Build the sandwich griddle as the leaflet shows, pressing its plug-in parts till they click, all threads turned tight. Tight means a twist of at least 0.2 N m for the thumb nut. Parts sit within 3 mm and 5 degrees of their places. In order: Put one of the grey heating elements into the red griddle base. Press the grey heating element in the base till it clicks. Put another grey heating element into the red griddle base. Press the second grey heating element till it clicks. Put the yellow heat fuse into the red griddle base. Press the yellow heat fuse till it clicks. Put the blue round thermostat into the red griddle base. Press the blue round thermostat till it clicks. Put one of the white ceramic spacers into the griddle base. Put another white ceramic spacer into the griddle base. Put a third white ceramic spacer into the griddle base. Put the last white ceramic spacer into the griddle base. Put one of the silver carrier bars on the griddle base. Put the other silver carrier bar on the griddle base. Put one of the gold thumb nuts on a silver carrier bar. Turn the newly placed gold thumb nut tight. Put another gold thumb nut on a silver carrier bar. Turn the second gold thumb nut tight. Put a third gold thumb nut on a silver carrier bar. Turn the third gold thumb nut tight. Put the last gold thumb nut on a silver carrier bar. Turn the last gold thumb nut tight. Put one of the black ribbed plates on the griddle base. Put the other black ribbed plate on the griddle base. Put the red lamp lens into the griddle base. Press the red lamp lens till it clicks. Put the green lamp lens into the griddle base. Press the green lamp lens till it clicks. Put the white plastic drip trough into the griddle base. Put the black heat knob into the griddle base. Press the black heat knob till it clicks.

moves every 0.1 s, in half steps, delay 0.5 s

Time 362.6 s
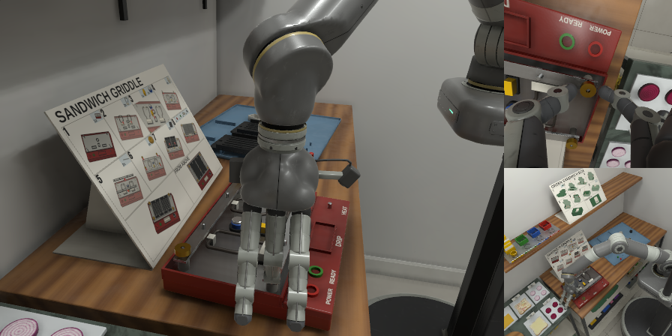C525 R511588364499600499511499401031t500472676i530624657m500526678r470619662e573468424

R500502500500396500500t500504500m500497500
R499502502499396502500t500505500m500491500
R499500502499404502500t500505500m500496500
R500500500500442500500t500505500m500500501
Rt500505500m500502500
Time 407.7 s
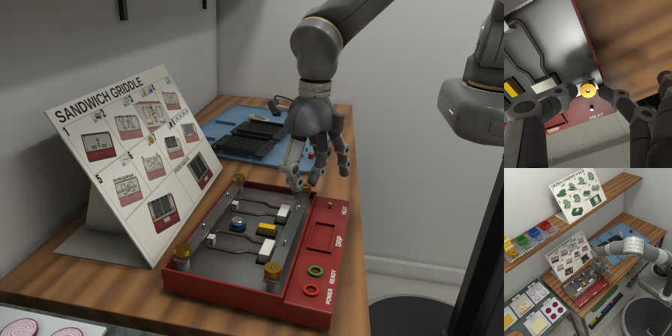C525 R531588429500600500567500574032t500471676i530615665m500527678r470613666e602453413

R500498500500396500500r500505496
R500500500501396498500r500505496
R500500500501398498500i500501500
R500500500500396500500
R502498501500396500500r500501499
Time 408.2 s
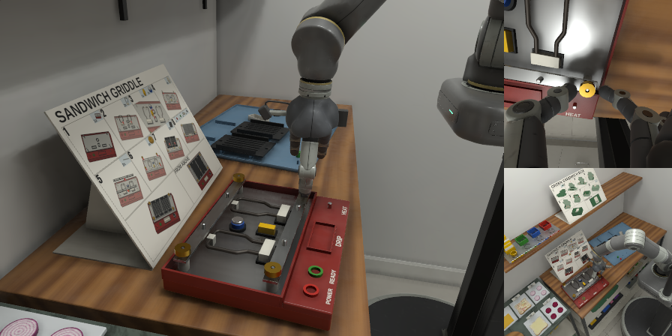C525 R531588429499600500495499600032t500471676i530624657m500527678r470620661e598446424

R502498501500396500500
R500500500501398498500
R500500500501398498500
R499500502500396500500e488496528
R499500502500396500500
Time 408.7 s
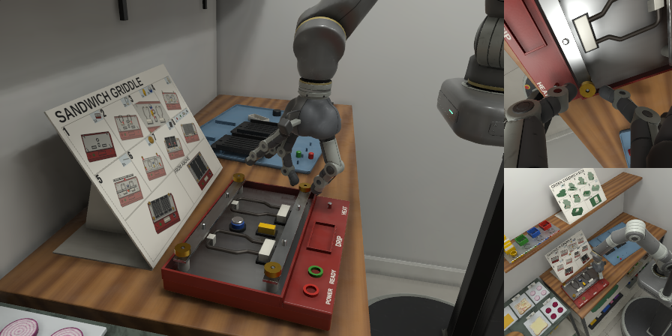C525 R531588429499600501408499540032t500471676i530625657m500527678r470623658e594443436

R500500500501396498500
R500500500501398498500
R500500500500398500500
R502500501500396500500
R500500500501396498500
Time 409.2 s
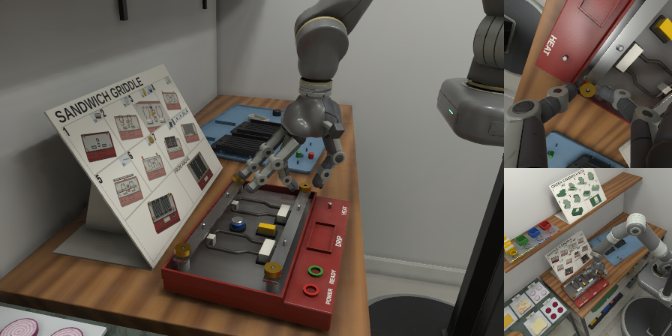C525 R531588429499600501412499453032t500471676i530625657m500527678r470623658e590441445

R500500500501398498500
R499500502500398500500
R500500500500396500500e491502525
R500500500500396500500
R500502500501398498500
